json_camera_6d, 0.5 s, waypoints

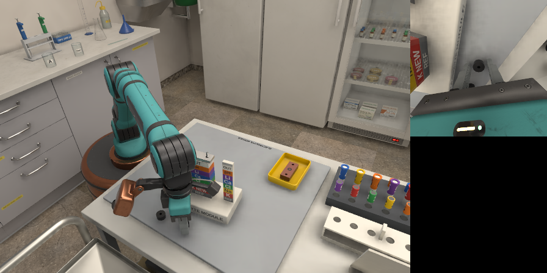R -54 224 762, 7 81 58, 7 58 -81, 38. Camera 649, -7 -81 -58
{"arm": {"position": [-0.054, 0.224, 0.762], "rotation": [0.995, -0.098, 0.019, 0.072, 0.576, -0.814], "gripper": 0.038}}

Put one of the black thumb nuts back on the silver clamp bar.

{"arm": {"position": [-0.053, 0.227, 0.765], "rotation": [0.995, -0.098, 0.019, 0.072, 0.575, -0.815], "gripper": 0.000}}
